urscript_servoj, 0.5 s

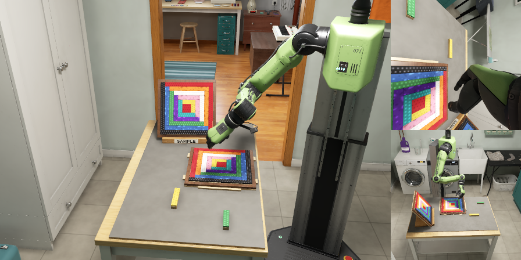R joints -9 40 118 -106 25, 324 -436 169, -50 -38 -78, 81 -53 -25, 19, tips 15 23 124, 16 70 126, 6 43 74, -10 40 66. Torso joints 876. Base. Camera 1552 75 946, -79 -39 -47, -44 90 0
servoj([-0.1610, 0.6940, 2.0670, -1.8518, 0.4311])
rq_move(205)
set_thumb([0.015, 0.023, 0.124])
set_index([0.016, 0.070, 0.126])
set_middle([0.006, 0.043, 0.074])
set_ring([-0.010, 0.040, 0.066])
set_torso([0.876])
set_base([0.000, 0.000, 0.0000])

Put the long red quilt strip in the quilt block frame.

servoj([-0.1573, 0.6894, 2.0619, -1.8498, 0.4297])
set_middle([0.006, 0.044, 0.074])
set_ring([-0.010, 0.040, 0.065])
set_base([0.000, 0.000, 0.0001])
